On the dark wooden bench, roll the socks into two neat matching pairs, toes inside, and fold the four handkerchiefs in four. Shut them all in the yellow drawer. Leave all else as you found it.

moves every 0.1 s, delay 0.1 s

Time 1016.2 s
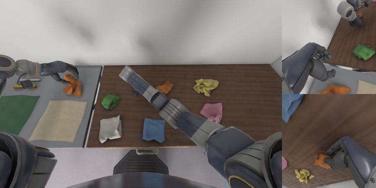C558 R526652351597524510476597498000t515540624i522555627m505555626r487547622l472549609e533607295 L411617348519597515424524440036t515479624i521428625m504428625r488428622l472426609e378581251 E500557

R501500498501499495500
R501501499501499495500
R501501499500500495500
R501500499500500496500
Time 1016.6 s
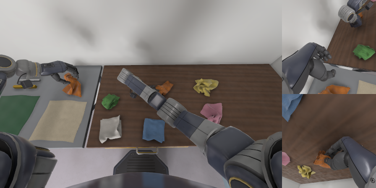C558 R526652351598516510484599498000t515540624i522555627m505555626r487547622l472549609e531605295 L411617348519597515424524440036t515479624i521428625m504428625r488428622l472426609e378581251 E500557

R501500498501500496500
hold
R501499499
hold
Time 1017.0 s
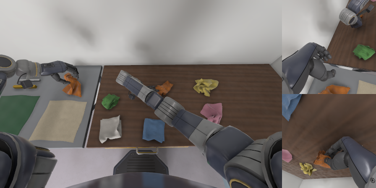C558 R526652351599512510489599499000t515540624i522555627m505555626r487547622l472549609e529605295 L411617348519597515424524440036t515479624i521428625m504428625r488428622l472426609e378581251 E500557

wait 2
R500500499
R499501498
R498502498
R498502499500499500500
